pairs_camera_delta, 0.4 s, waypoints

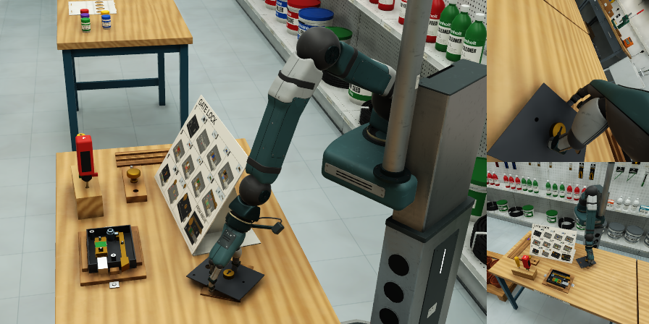R -50 281 1656, -7 76 64, -65 45 -61, 47, tips 15 4 124, 16 89 125, 6 45 62. Base. Camera 1080, 3 -87 -48

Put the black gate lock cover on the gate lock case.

position x=-11 y=-5 z=+8 rotation rx=-10.7 ry=+24.5 rz=+4.9 grip=-15 thumb thumb_x=+2 thumb_y=+10 thumb_z=+0 index index_x=+0 index_y=-9 index_z=+0 middle middle_x=+0 middle_y=+0 middle_z=+0 | base forward=+0 left=+0 turn_left=+0.0
